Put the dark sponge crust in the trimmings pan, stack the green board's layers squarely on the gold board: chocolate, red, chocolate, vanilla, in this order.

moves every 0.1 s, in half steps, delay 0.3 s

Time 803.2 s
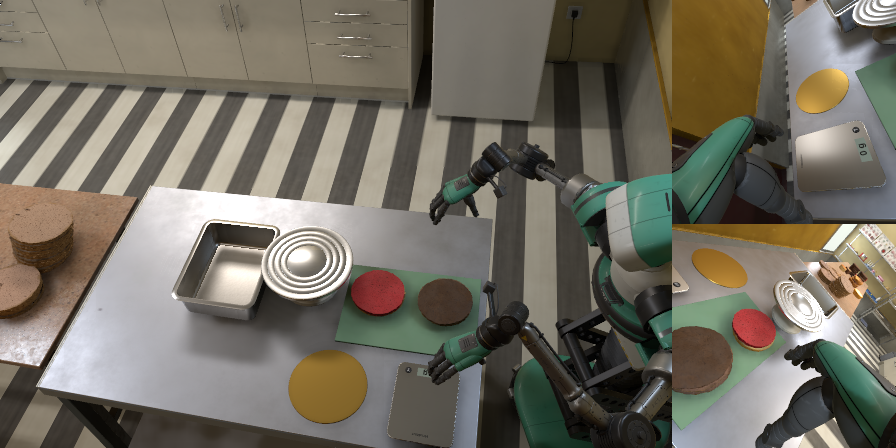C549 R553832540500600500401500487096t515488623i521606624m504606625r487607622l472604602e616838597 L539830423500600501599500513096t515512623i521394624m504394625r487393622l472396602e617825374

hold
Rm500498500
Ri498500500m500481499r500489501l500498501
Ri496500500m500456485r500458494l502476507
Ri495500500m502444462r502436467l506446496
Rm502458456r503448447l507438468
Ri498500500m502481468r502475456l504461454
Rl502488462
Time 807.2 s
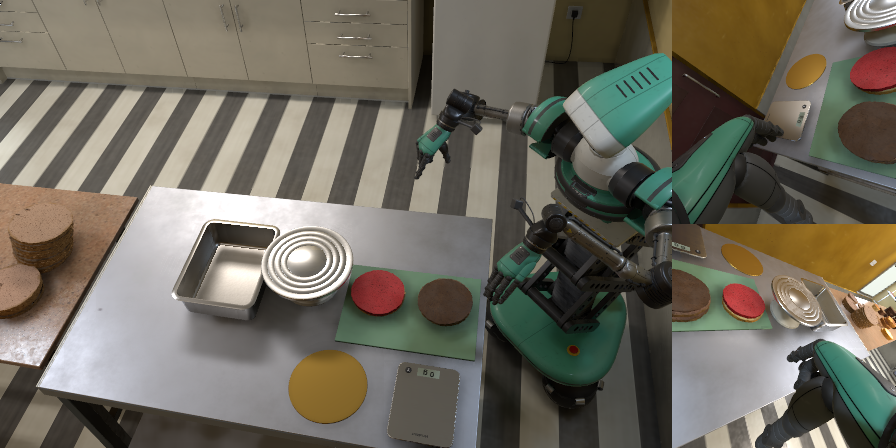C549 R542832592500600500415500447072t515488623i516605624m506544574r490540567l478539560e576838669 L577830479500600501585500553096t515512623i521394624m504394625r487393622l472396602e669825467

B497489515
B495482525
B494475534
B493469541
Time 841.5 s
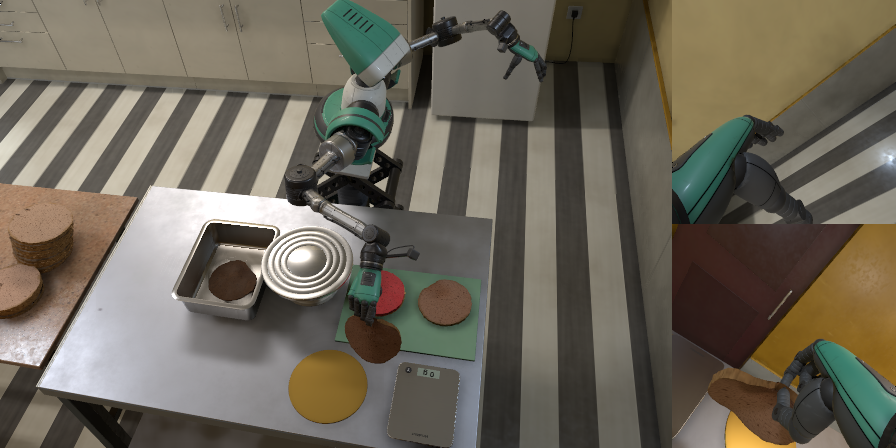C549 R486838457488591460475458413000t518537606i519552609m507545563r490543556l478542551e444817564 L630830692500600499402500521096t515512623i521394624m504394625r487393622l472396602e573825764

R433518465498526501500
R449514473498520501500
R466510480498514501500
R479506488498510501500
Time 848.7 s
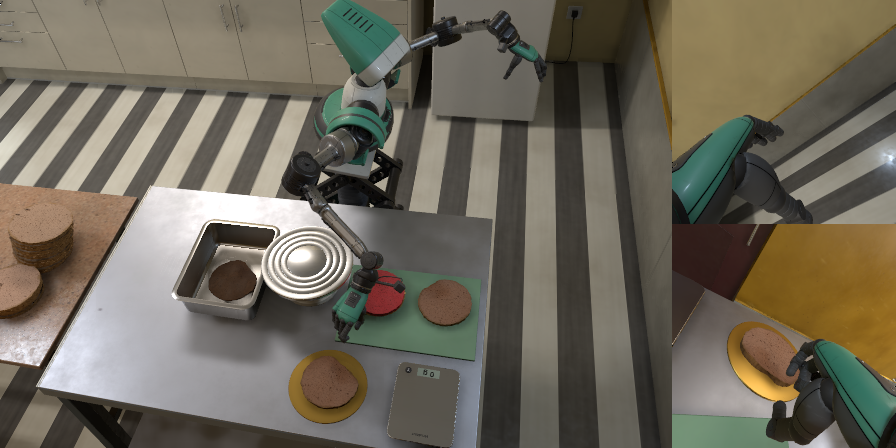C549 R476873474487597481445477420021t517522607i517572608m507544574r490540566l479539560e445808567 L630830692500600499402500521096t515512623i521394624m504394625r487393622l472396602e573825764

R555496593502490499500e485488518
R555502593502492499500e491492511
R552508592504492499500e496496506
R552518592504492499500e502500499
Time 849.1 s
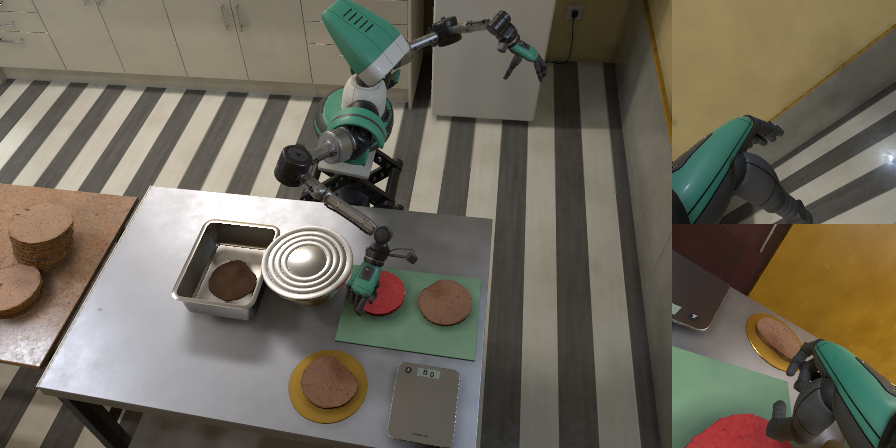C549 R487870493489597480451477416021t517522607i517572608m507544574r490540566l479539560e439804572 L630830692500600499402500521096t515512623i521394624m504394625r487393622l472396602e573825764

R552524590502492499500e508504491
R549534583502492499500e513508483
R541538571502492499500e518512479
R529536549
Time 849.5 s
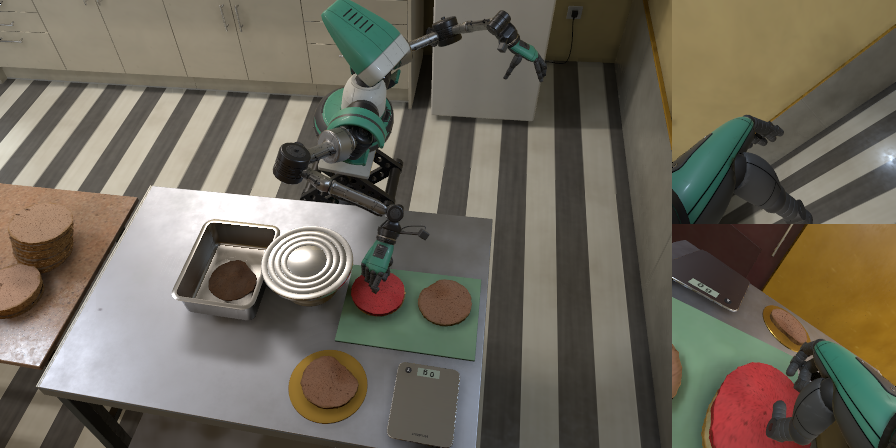C549 R498872513490598480456478413021t517522607i517572608m507544574r490540566l479539560e438803574 L630830692500600499402500521096t515512623i521394624m504394625r487393622l472396602e573825764

R516526528502498499500
R506514513
R502504506
hold
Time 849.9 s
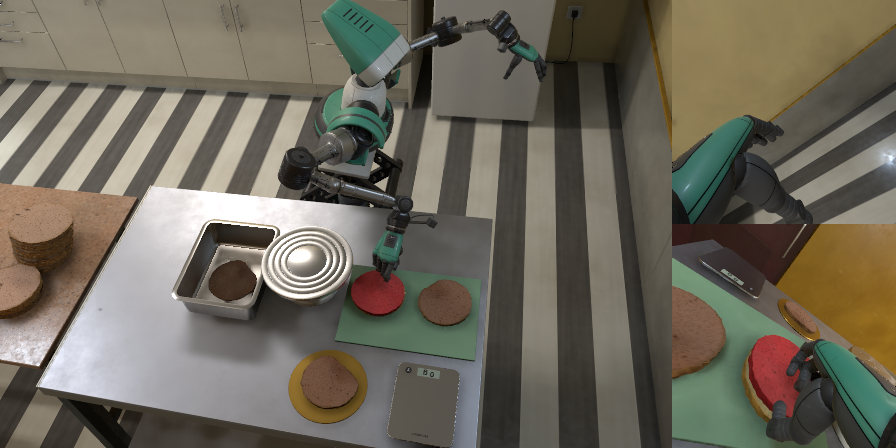C549 R506880525491598480460478411021t517522607i517572608m507544574r490540566l479539560e442805570 L630830692500600499402500521096t515512623i521394624m504394625r487393622l472396602e573825764

hold
R491510499
R482522496502498499500
R478524497
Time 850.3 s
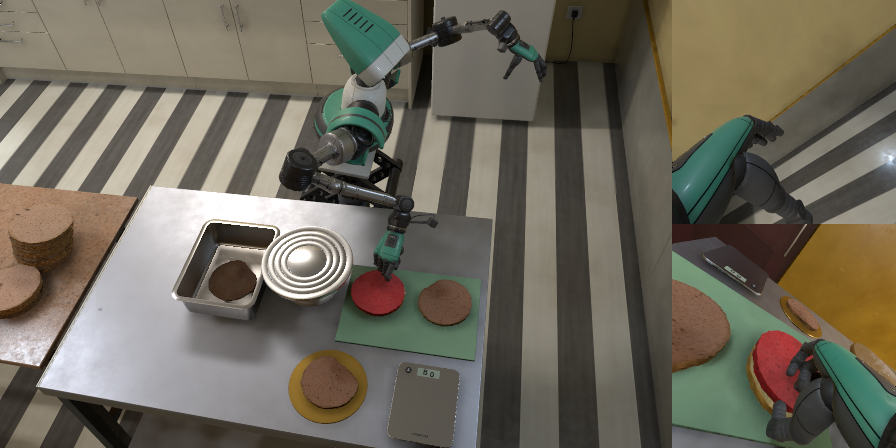C549 R506881527491598481460479411021t517522607i517572608m507544574r490540566l479539560e443806569 L630830692500600499402500521096t515512623i521394624m504394625r487393622l472396602e573825764

R480520498
R483518499
R489514498t500503500i500497500
R492510494t500505500i500496501
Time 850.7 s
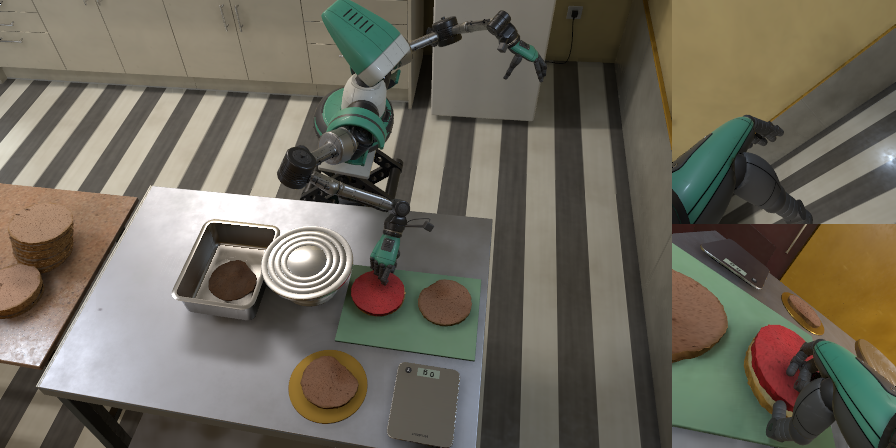C549 R502885526492598481460480410021t517522607i517572607m507544574r490540566l479539560e442804571 L630830692500600499402500521096t515512623i521394624m504394625r487393622l472396602e573825764

R494506494500500500500i500496501
R494504494i500496501
R495504491t500502500i500496501
R495502491t500502500i500496501
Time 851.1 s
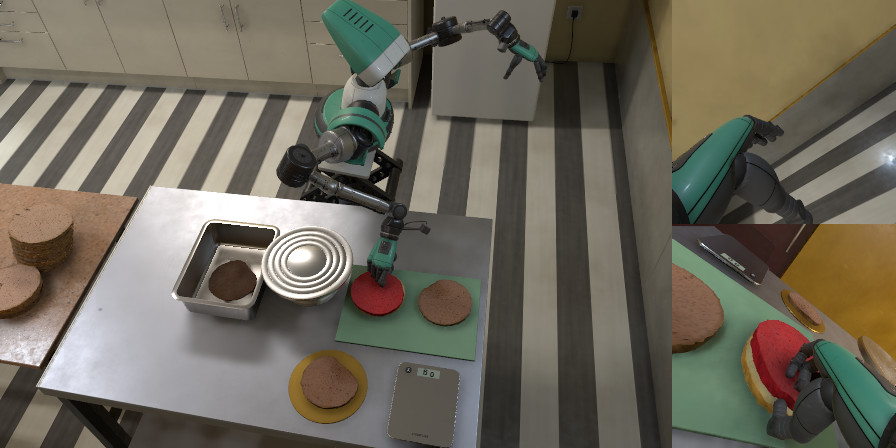C549 R501887525492598481461479410016t517525607i517568607m507544574r490540566l479539560e441804571 L631830692500600499402500521096t515512623i521394624m504394625r487393622l472396602e573825764

Rt500503500i500496501
R496502495t501504500i501496501
Rt501505499i501496500
Ri501495500
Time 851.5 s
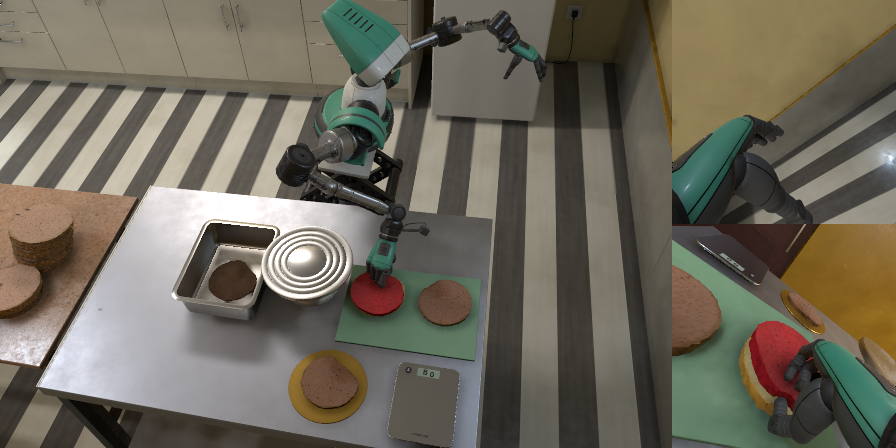C549 R500887524492598481461479410012t517526607i518563607m507544574r490540566l479539560e441803571 L630830692500600499402500521096t515512623i521394624m504394625r487393622l472396602e573825764

R499502498t500505499i500495500
R499500498t500499500
R500500500t500501499i500499499
Rt500505498i500497498m500500498r500500498l500500499
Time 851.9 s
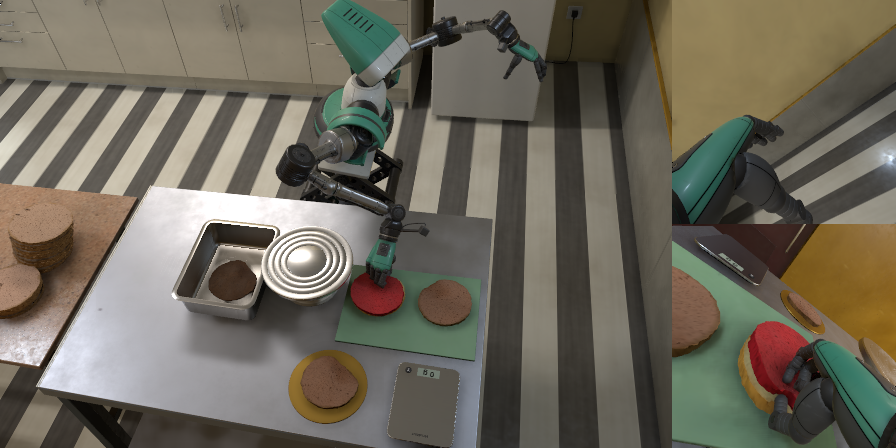C549 R500887524492598481461479410007t518529607i519559607m507544574r490540566l479539560e441803571 L630830692500600499402500521096t515512623i521394624m504394625r487393622l472396602e573825764

R501500502t501508497i501495497m500500497r500500497l500500497
Rl501500497
R501498502t501506498i501495498m500500497r500500497
Ri501495498m500500497r500500497l501501497
R501498504m500500497
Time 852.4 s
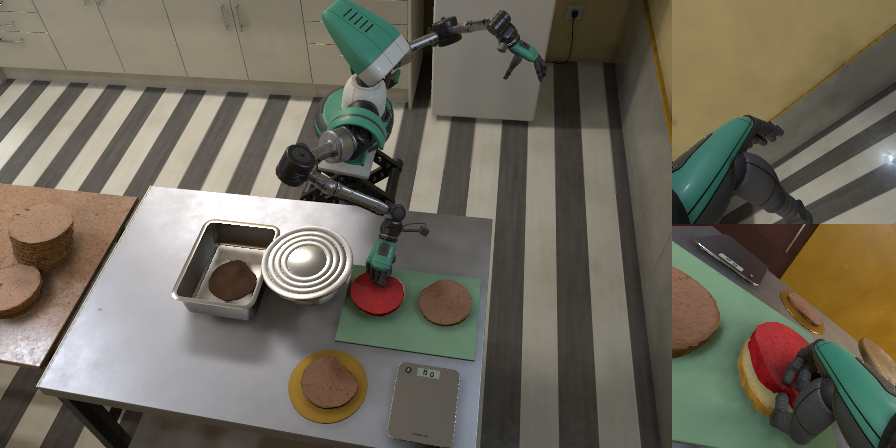C549 R500887524492598481461479410004t518532606i519558607m507544573r490540565l479539559e441803571 L630830692500600499402500521096t515512623i521394624m504394625r487393622l472396602e573825764

R501496504t500504499i501495499m500500497r500500497
Rt500504499i501495499m500500497r500500497l500500498
R501494502t500505498i501495498m500500497l500500498
R501492504i500494498m500500497r500501498l500500498
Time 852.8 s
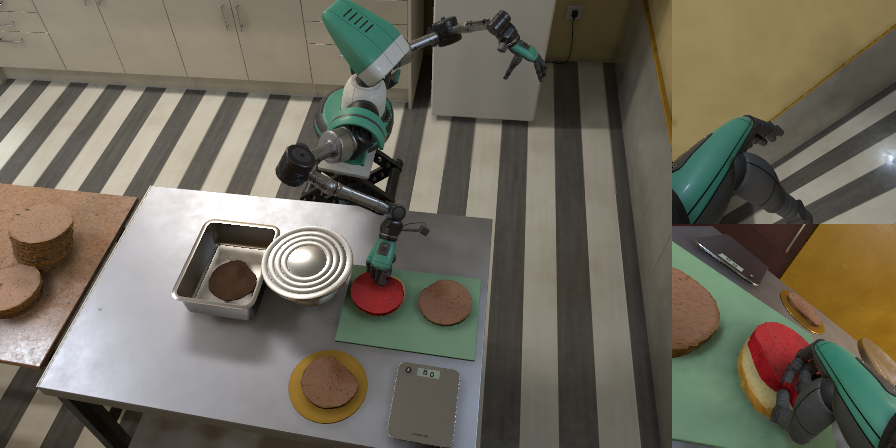C549 R500886524492598481461479410000t518535605i519556606m507544569r490540561l479540555e441803572 L630830692500600499402500521096t515512623i521394624m504394625r487393622l472396602e573825764

R501490502t500505498m500500497r500501498l500501498
R500486500
R499472498t500505498i501494497m500501498r499501499e487500511
R499462496l500501499e484498514
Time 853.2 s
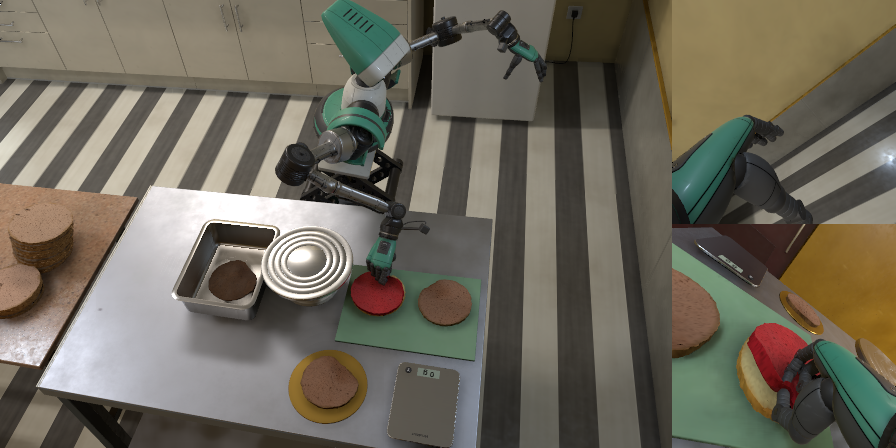C549 R500885525492598481461479410000t518536605i519554607m507544565r490540558l479540552e441803572 L630830692500600499402500521096t515512623i521394624m504394625r487393622l472396602e573825764

R497472499t501506498r499502499
R498488501
R500498500i501494497
hold
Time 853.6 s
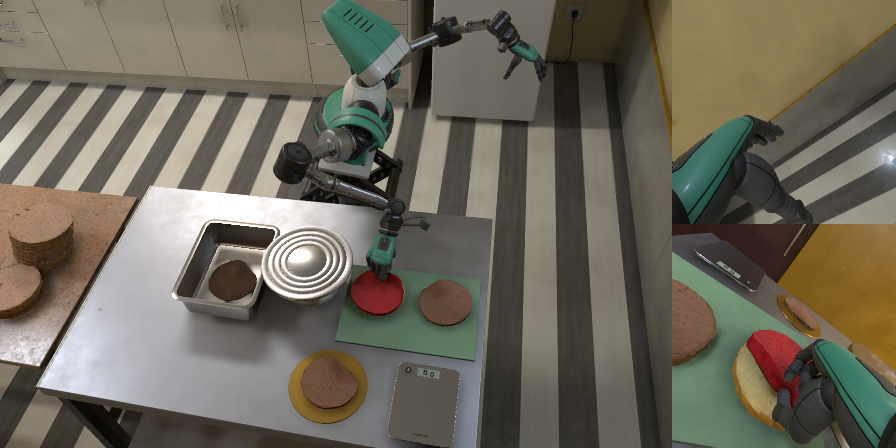C549 R500880524492598481461480410000t517536605i519554608m507545563r490541557l479541551e439802574 L630830692500600499402500521096t515512623i521394624m504394625r487393622l472396602e573825764

hold
hold
R497490499498500501500i501493496
R496480495496500501500
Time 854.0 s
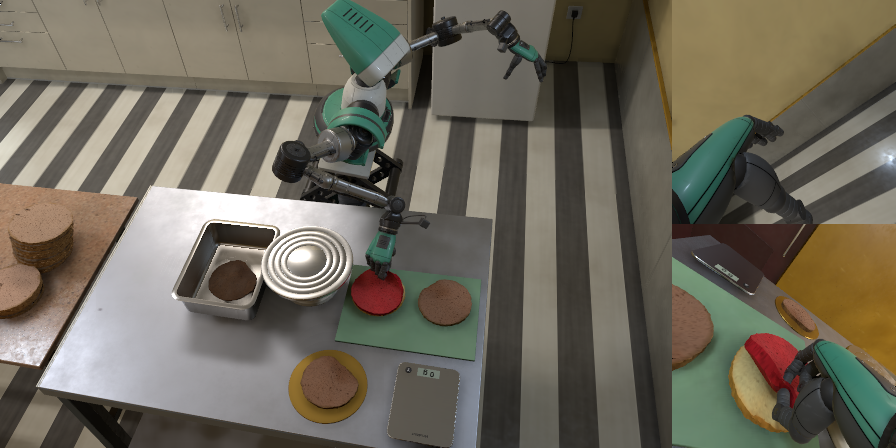C549 R500879524492598481461480410000t518537606i519554608m507545563r490542556l478542551e438802575 L630830692500600499402500521096t515512623i521394624m504394625r487393622l472396602e573825764

R494466489494500502500
R490454484493500504500
R487440473489500506500t500506497e489490516
R482432464487500506500e487490519
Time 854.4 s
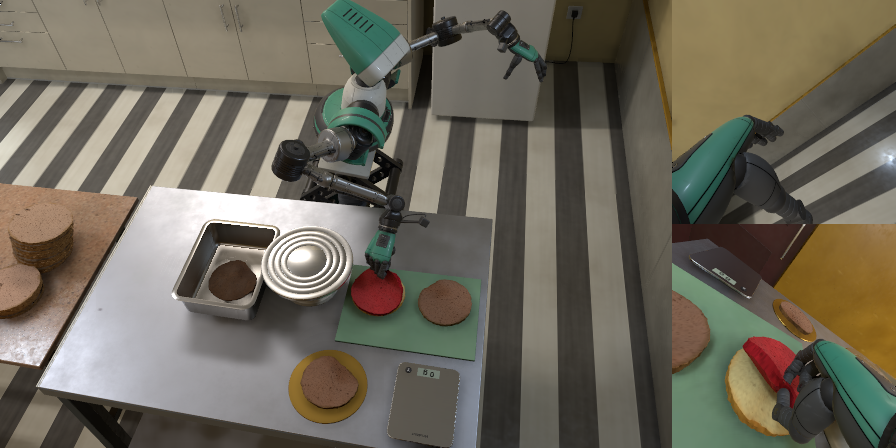C549 R500876523491597479461478411000t518537606i519553608m507545563r490542556l478542551e438801575 L630830692500600499402500521096t515512623i521394624m504394625r487393622l472396602e573825764

R478428455485500507500e488488521
R476426447485500507500e490488520
R475424445487500504500
R475422445489502504500e489504510
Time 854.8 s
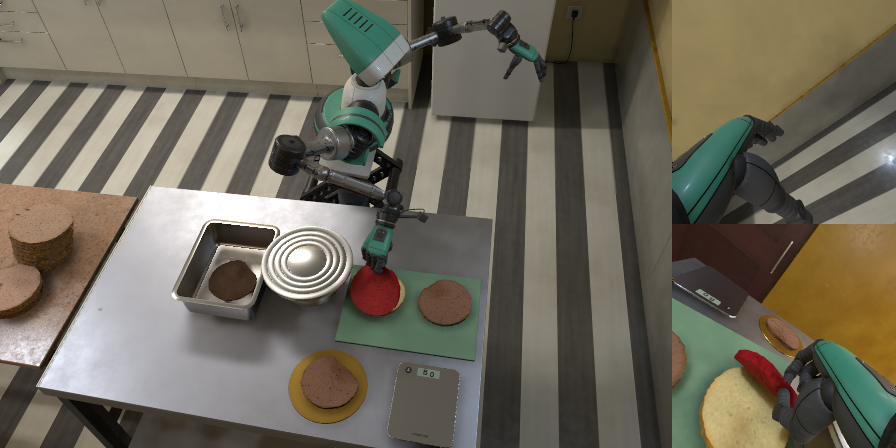C549 R496863517487595472462470413000t517537606i519553608m507545562r490542556l478542551e435799579 L630830692500600499402500521096t515512623i521394624m504394625r487393622l472396602e573825764

R474424443491502503500e487518500
R471428440492502503500e494514496
R465436434494506502500e503502495
R462446431496508501500e511498490
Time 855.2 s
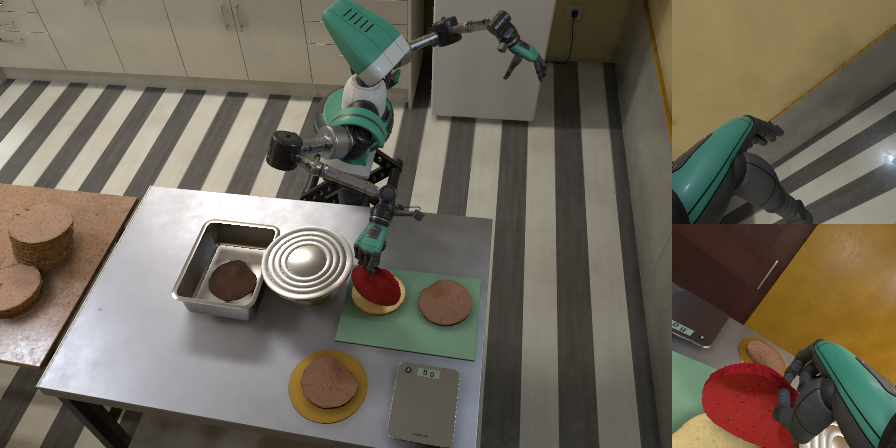C549 R491847505484592464462461416000t517537606i519554608m507545562r490542556l478542551e433798582 L630830692500600499402500521096t515512623i521394624m504394625r487393622l472396602e573825764

R459462421498508501500e516500484
R454478414498510501500e520504477
R450494407498512501500e525510468
R447506406498512501500e530510464
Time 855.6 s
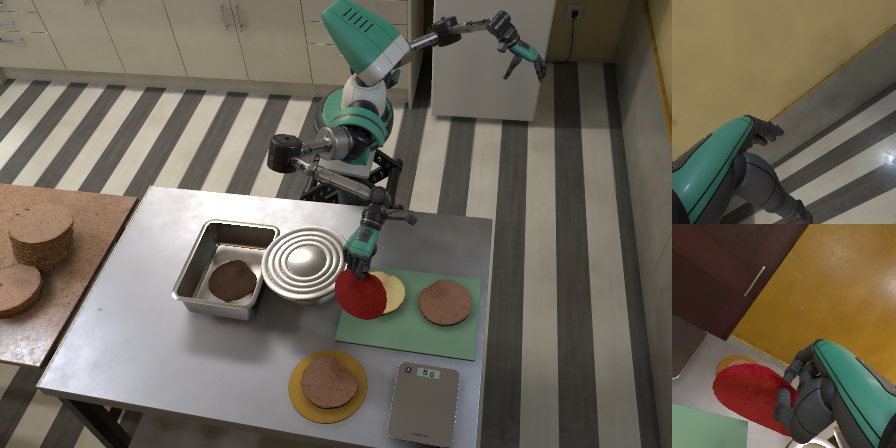C549 R482834488481591463458459419000t517537606i519553608m507545562r490542556l478542551e434799580 L630830692500600499402500521096t515512623i521394624m504394625r487393622l472396602e573825764

R447516406498510501500e537508464
R448522408498510501500e540514461
R451526411498510501500e542526456
R455528418496510501500e540534457
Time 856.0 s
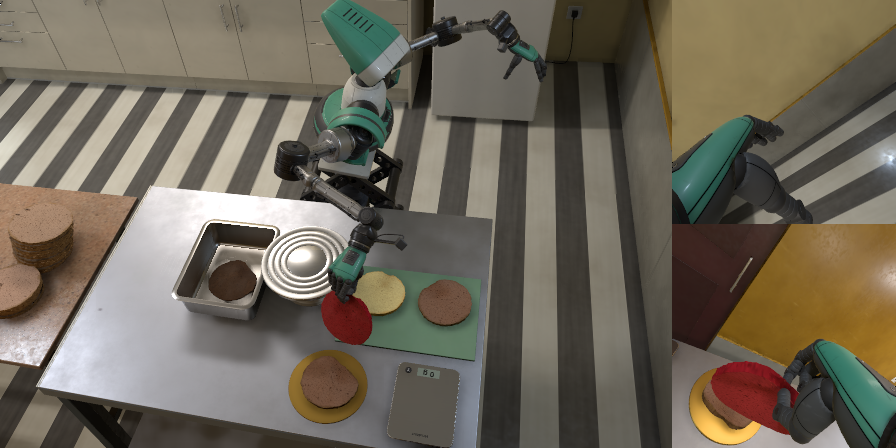C549 R472834471478591465453459422000t517537606i519553608m507545562r490542556l478542551e439801575 L630830692500600499402500521096t515512623i521394624m504394625r487393622l472396602e573825764

R462526431496510501500
R469522445498508501500
R481516462
R488510477498502501500
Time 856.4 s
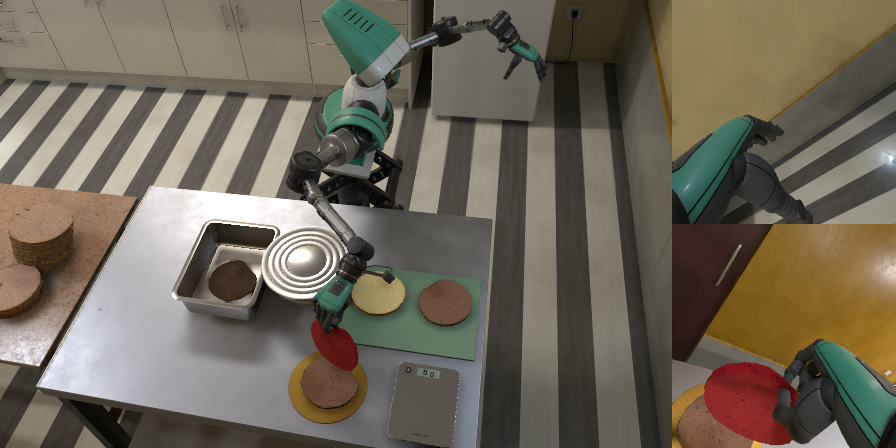C549 R461840452475591467446458427000t517537606i519553608m507545562r490542556l478542551e449807564 L630830692500600499402500521096t515512623i521394624m504394625r487393622l472396602e573825764

R494504489
hold
R500498500498500501500
hold
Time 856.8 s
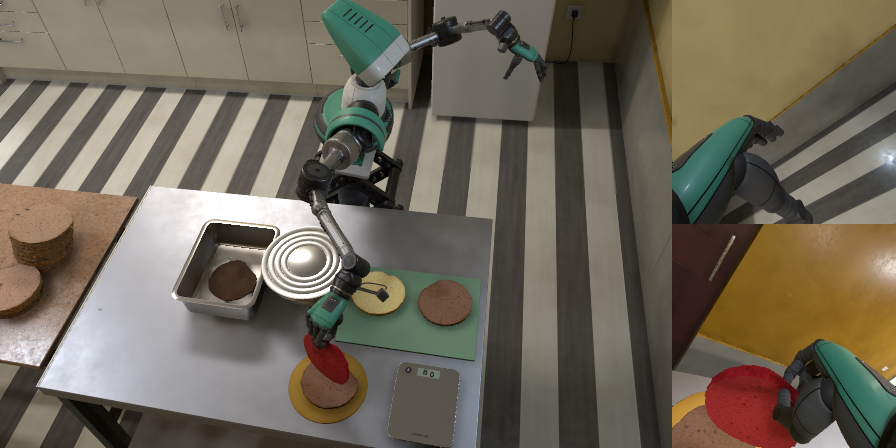C549 R458843446475591467445458428000t517537606i519553608m507545562r490542556l478542551e454811560 L630830692500600499402500521096t515512623i521394624m504394625r487393622l472396602e573825764

hold
hold
hold
hold
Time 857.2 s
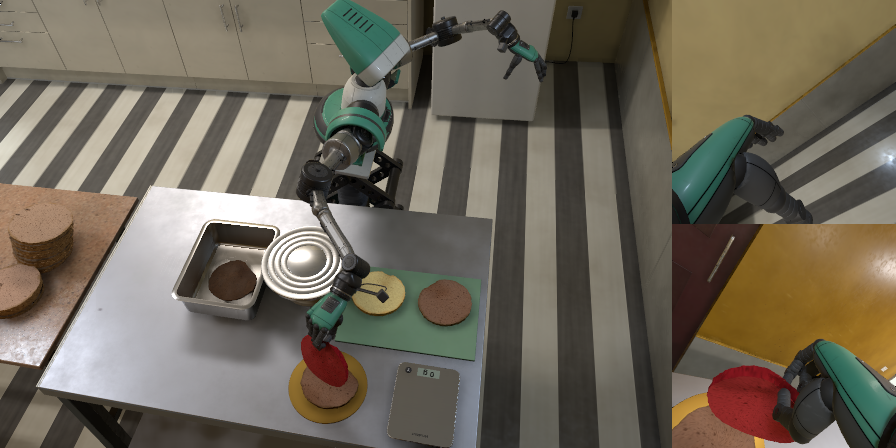C549 R458843446474591466445458428000t517537606i519553608m507545562r490542556l478542551e454811561 L630830692500600499402500521096t515512623i521394624m504394625r487393622l472396602e573825764

hold
hold
hold
hold
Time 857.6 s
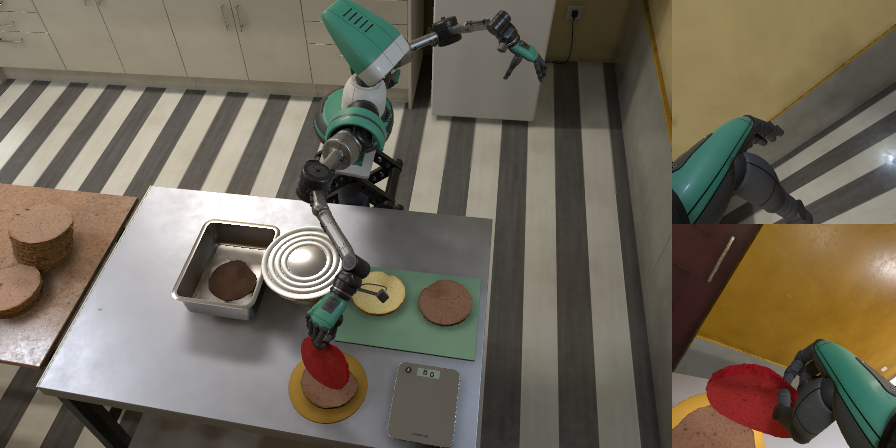C549 R458843446474591466445458428000t517537605i519553608m507545562r490542556l478542551e454811561 L630830692500600499402500521096t515512623i521394624m504394625r487393622l472396602e573825764

hold
hold
R485506482488500508500
R470514462477500518500
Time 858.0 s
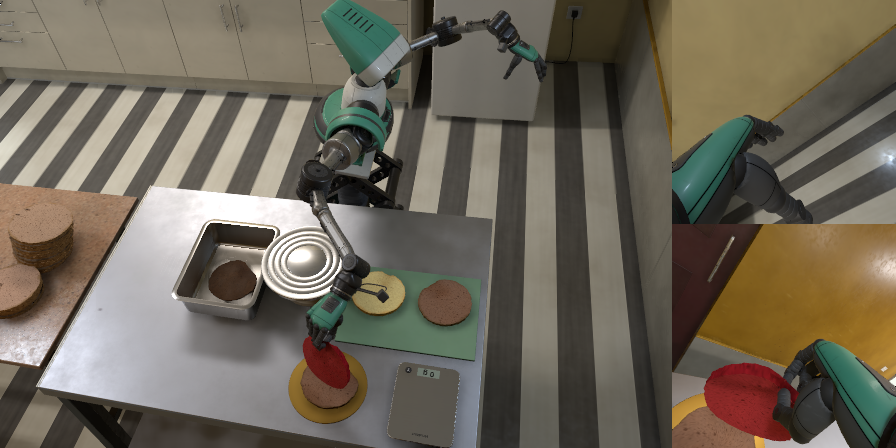C549 R458843446474591466445458428000t517537605i519553608m507545562r490542556l478542551e454811561 L630830692500600499402500521096t515512623i521394624m504394625r487393622l472396602e573825764

R463520453472500522500
R464522451470500523500
R462520451470500523500
R466520457471498520500
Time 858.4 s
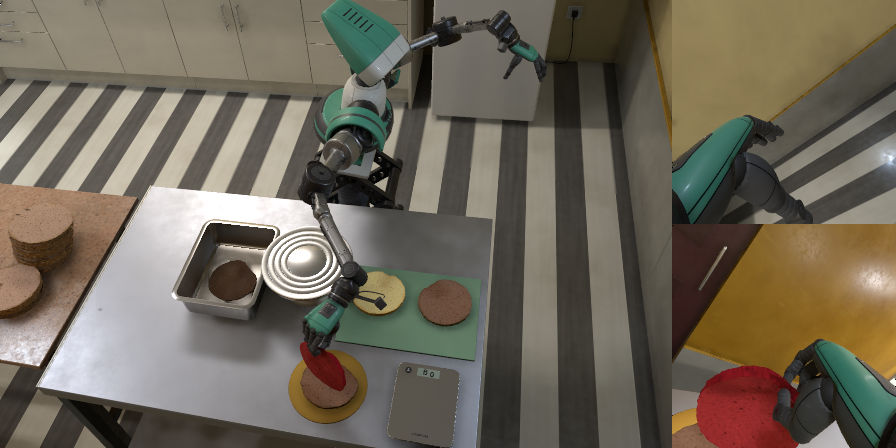C549 R454844440467584457449446433000t517537605i519554608m507545562r490542556l478542551e456812560 L630830692500600499402500521096t515512623i521394624m504394625r487393622l472396602e573825764

R481522475481498513500
R496528495493500504500
R506530513503502497500
R514532523510500492500
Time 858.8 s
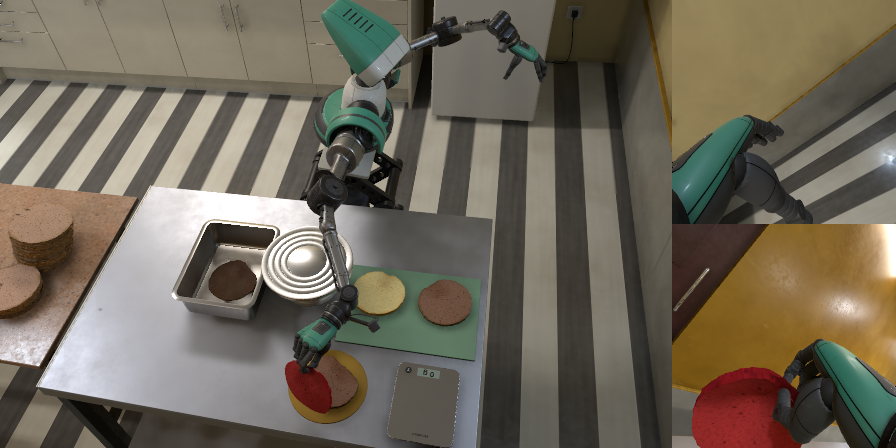C549 R446849430455567441459426447000t517537605i519554608m507545562r490542556l478542551e464821555 L630830691500600499402500521096t515512623i521394624m504394625r487393622l472396602e573825764

R522528533517500488500
R529526541522500484500
R536530549524502483500
R539538552524502483500
